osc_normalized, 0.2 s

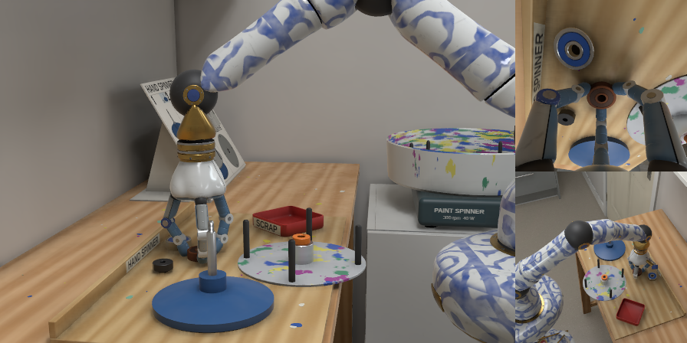R 587 -51 23, -1 1 -100, -96 27 1, 38, tips 0 -26 146, 23 14 146, -24 14 146. Camera 436 918 351, 6 -98 -20, -100 -5 -2

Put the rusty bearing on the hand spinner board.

[0.002, -0.001, 0.009, -0.002, -0.004, 0.002, 0.66, 0.000, -0.046, 0.018, 0.063, 0.038, 0.032, -0.062, 0.039, 0.025]
